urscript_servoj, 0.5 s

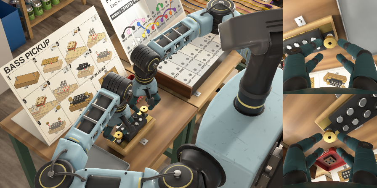R joints 88 35 -94 115 -97 88 -152, 408 -87 76, 6 -4 -100, 61 79 0, 29, tips 18 -23 131, 19 23 131, -19 23 131, -19 -23 131. L joints 74 32 -80 115 -107 94 151, 411 54 77, 10 -4 -99, 32 95 0, 30, tips 19 23 131, 19 -23 131, -19 -23 131, -19 23 130. Torso joints 639. Base. Camera -73 584 1016, 40 -55 -73, -80 -60 1
servoj([1.5417, 0.6145, -1.6356, 2.0010, -1.6929, 1.5366, -2.6602]) # right
rq_move(188) # right
set_thumb([0.018, -0.023, 0.131]) # right
set_index([0.019, 0.023, 0.131]) # right
set_middle([-0.019, 0.023, 0.131]) # right
set_ring([-0.019, -0.023, 0.131]) # right
servoj([1.2999, 0.5546, -1.3948, 1.9986, -1.8639, 1.6377, 2.6431]) # left
rq_move(187) # left
set_thumb([0.019, 0.023, 0.131]) # left
set_index([0.019, -0.023, 0.131]) # left
set_middle([-0.019, -0.023, 0.131]) # left
set_ring([-0.019, 0.023, 0.130]) # left
set_torso([0.639])
set_base([0.000, 0.000, 0.0000])

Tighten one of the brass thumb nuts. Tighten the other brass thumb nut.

servoj([1.5475, 0.6091, -1.6416, 2.0001, -1.7011, 1.5216, -2.8989]) # right
rq_move(193) # right
set_thumb([0.018, -0.020, 0.131]) # right
set_index([0.019, 0.020, 0.131]) # right
set_middle([-0.019, 0.021, 0.131]) # right
set_ring([-0.019, -0.021, 0.131]) # right
servoj([1.2989, 0.5439, -1.3952, 1.9860, -1.8716, 1.6685, 2.8830]) # left
rq_move(191) # left
set_thumb([0.019, 0.021, 0.131]) # left
set_index([0.019, -0.020, 0.131]) # left
set_middle([-0.019, -0.021, 0.131]) # left
set_ring([-0.019, 0.021, 0.131]) # left
